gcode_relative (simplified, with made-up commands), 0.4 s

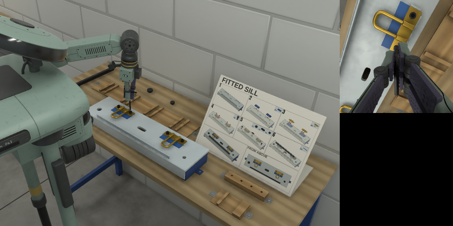R 559 151 154, -5 7 -100, 83 55 0, 5. Base. Camera -156 -898 976, 54 60 -59, 75 -67 1

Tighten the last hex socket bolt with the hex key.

G91 G1 X-0.1 Y0.0 Z-9.4 A0.0 B0.0 C0.0 S0.0
